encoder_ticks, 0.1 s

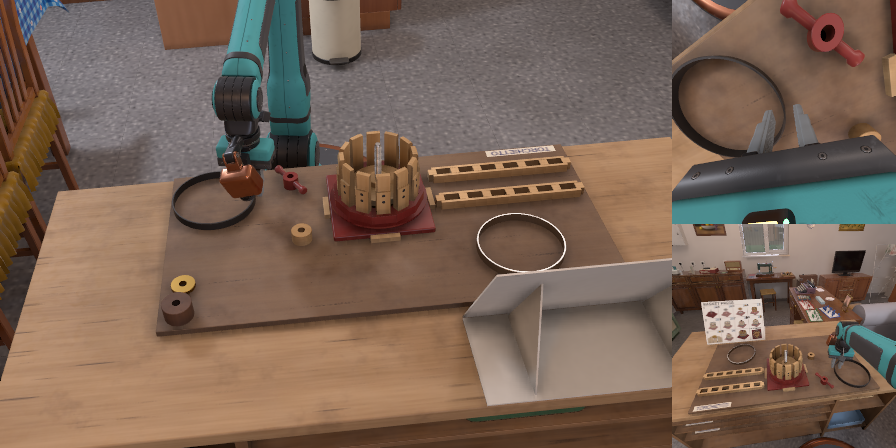R joints 6 -15 124 0 71 3, 486 -46 62, 0 0 -100, 17 99 0, 27. Camera 1721 183 1049, -75 -3 -66, 0 100 -4
2119,1882,3460,2049,2851,2087,27

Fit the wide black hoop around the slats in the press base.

2121,1883,3466,2046,2840,2089,27
